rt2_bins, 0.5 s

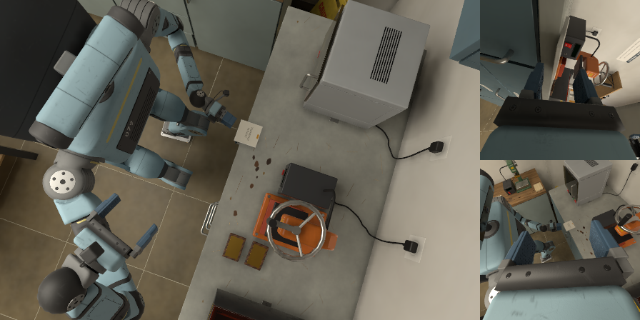R 351 -271 604, 29 89 -37, 95 -30 2, 94. L 416 131 17, 96 -26 -13, 14 0 99, 52. Camera 547 -160 1207, -3 12 -99, 95 33 1

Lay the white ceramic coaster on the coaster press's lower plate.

0 128 128 128 128 128 128 0 143 125 129 127 129 128 114
